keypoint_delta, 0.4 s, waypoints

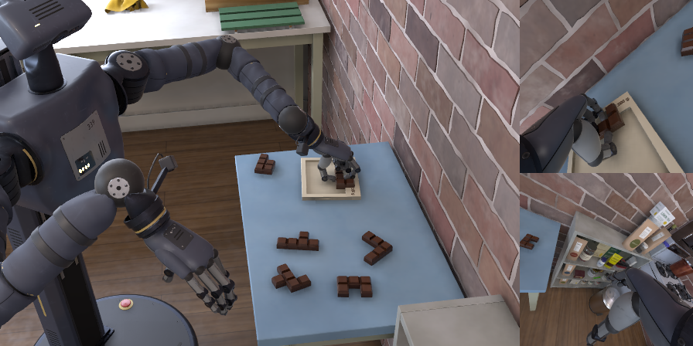R -132 751 704, 0 100 0, 90 0 -43, 96, tips 15 -12 123, 21 106 124, 4 106 125, -13 107 122, -28 104 102. L 172 1015 1318, 10 99 -2, -99 11 2, 11, tips 18 -29 107, 18 -64 108, 6 -45 63, -10 -43 56, -22 -42 51. Camera 1022, -3 60 80, 100 4 0

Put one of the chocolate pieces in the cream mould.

R500500500 L501491500492501499506499499t500506500i500495500m500500500r500500500l500500500
